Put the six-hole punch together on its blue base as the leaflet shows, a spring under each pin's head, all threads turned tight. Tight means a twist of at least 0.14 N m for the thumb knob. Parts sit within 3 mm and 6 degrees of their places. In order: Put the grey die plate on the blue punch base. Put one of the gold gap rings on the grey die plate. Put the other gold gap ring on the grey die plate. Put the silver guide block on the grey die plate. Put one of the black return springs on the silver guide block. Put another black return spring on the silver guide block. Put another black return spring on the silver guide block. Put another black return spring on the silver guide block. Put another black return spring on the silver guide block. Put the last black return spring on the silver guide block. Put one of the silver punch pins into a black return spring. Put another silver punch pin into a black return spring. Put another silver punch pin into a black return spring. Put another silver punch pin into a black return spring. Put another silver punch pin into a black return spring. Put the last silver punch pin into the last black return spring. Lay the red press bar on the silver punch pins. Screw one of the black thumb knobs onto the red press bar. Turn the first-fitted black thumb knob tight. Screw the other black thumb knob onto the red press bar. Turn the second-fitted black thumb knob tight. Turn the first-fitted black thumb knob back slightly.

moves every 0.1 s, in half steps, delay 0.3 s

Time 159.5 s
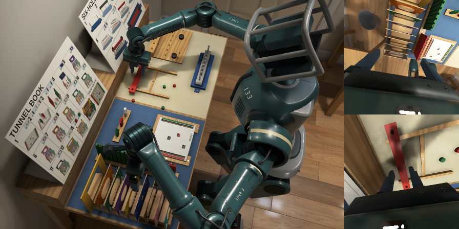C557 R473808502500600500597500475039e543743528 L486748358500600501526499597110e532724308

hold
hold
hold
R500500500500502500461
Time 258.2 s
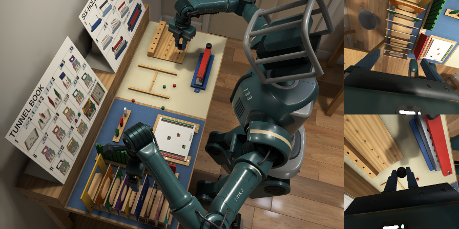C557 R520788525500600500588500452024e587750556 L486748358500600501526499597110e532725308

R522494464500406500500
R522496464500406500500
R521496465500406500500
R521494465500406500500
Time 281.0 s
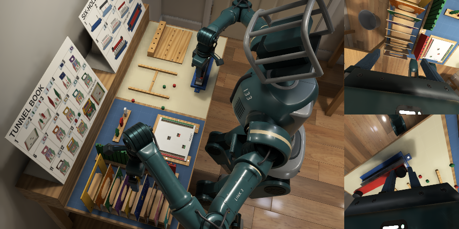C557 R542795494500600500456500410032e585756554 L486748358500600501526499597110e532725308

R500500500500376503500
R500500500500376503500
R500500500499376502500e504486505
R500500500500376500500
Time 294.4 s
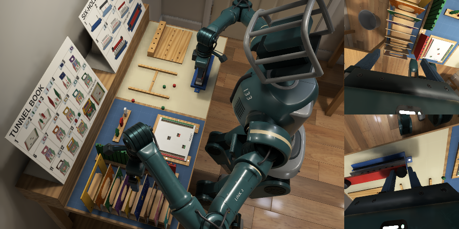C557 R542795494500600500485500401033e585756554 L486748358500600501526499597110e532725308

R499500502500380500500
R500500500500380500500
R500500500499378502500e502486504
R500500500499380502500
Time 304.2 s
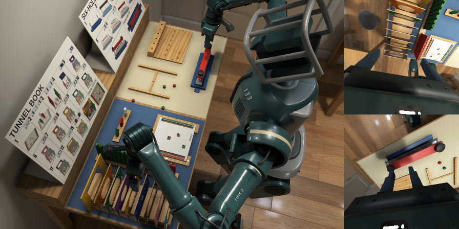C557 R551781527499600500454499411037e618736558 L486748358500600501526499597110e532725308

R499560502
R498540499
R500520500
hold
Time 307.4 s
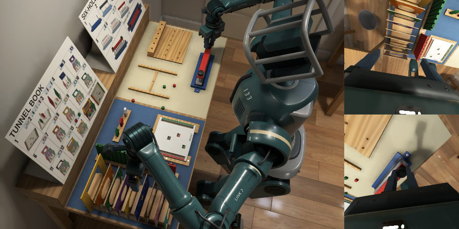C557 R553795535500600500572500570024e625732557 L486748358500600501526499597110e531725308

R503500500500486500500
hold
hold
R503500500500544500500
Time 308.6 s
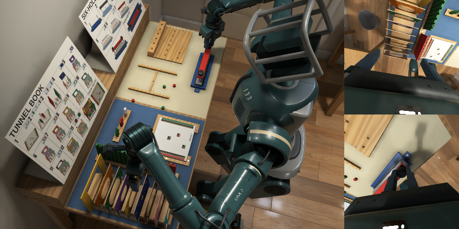C557 R553795535500600500583500556025e625732557 L486748358500600501526499597110e531725308

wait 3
R500500503
hold
hold
R500500503500524500500
R500500503500542500500
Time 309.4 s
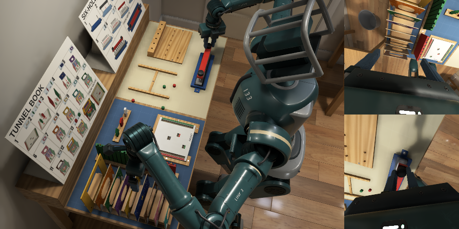C557 R553795535500600500595500531025e625732557 L486748358500600501526499597110e531725308

R502500501500534500500
hold
hold
hold
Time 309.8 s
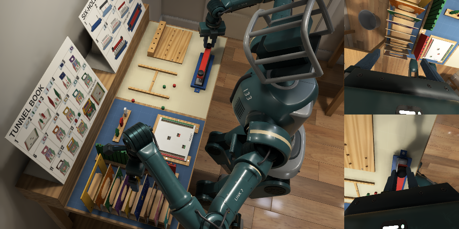C557 R553795536500600500599500513025e625732557 L486748358500600501526499597110e531725308

R500500500500522500500
R500500500500540500500
R500500500500532500500
R500500500498516499500
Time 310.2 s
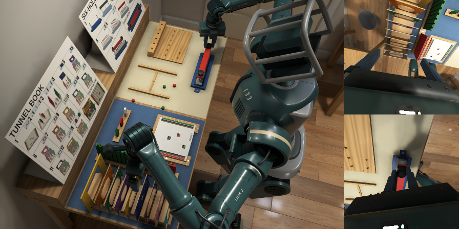C557 R553795535500600500599500510024e625732557 L486748358500600501526499597110e531725308

hold
hold
R500500500500502500521
hold
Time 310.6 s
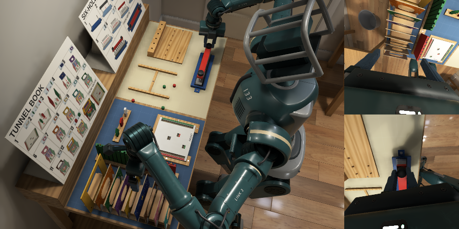C557 R553795535500600499600500493024e625732557 L486748358500600501526499597110e531725308

hold
hold
R500498500
R500488500
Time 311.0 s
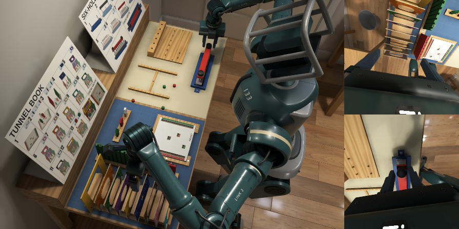C557 R553795535500600499600500492045e625732557 L486748358500600501526499597110e531725308

R500472500
R500452500
R501436498
R501422498
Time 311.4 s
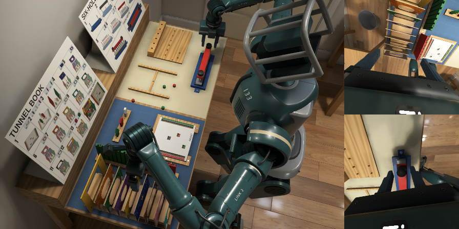C557 R553794535500600499600500492045e625732557 L486748358500600501526499597110e531725308

R500416500
R500420500
R501434498
R500452500
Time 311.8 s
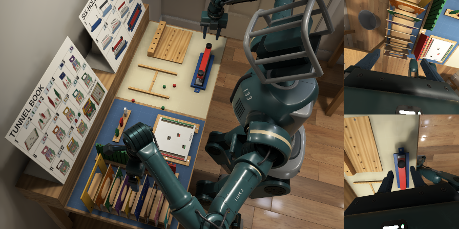C557 R553779535500600500600500491045e626731556 L486748358500600501526499597110e531725308

R500468500
R500484500
R500494500
hold
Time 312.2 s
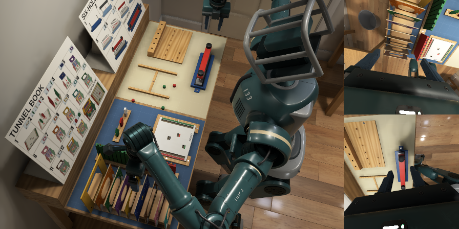C557 R553767535500600500600500491045e623733557 L486748358500600501526499597110e531725308

hold
hold
hold
hold
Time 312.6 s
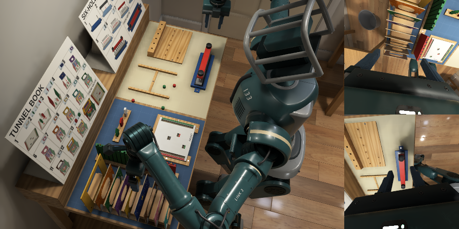C557 R553765535500600500600500491045e622733558 L486748358500600501526499597110e531725308

hold
hold
hold
hold
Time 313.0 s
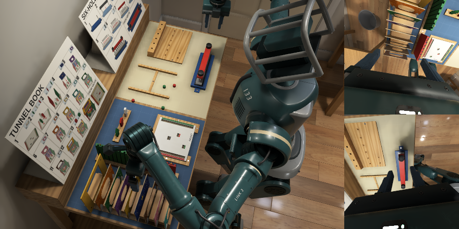C557 R553765535500600500600500491045e622733558 L486748358500600501526499597110e531725308

hold
hold
hold
hold
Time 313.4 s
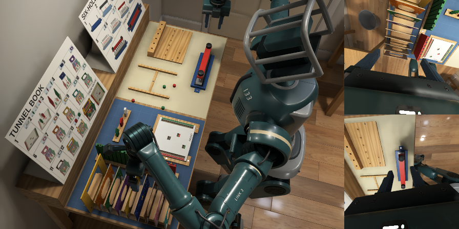C557 R553765535500600500600500491045e622733558 L486748358500600501526499597110e531725308

done
